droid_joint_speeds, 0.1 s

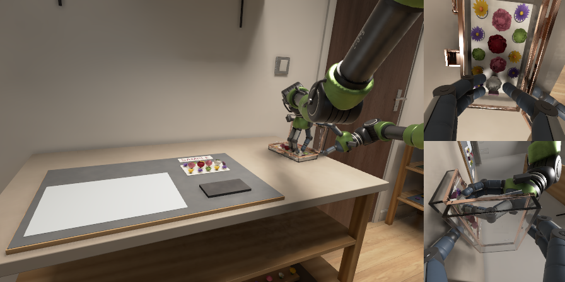R joints 19 21 61 57 -84 -91, 648 -175 79, 41 91 11, 2 -13 99, 104, tips 0 -61 146, 12 60 147, -12 60 147. L joints -23 37 57 35 -74 117, 645 -88 37, 0 0 -100, 14 -99 0, 26, tips 0 22 145, 12 -22 147, -12 -21 146. Torso joints 627. Base. Camera -140 607 337, 90 -35 -28, -35 -94 4

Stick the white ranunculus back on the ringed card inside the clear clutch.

[0.00, 0.00, 0.00, 0.00, 0.00, 0.00, 0.29, 0.000, 0.000, 0.000, 0.000, 0.000, 0.000, 0.000, 0.000, 0.000, 0.13, -0.16, 0.35, 0.02, -0.23, 0.00, 0.78, 0.000, 0.000, 0.000, 0.000, 0.000, 0.000, 0.000, 0.000, 0.000, 0.000, 0.000, 0.000, 0.00]
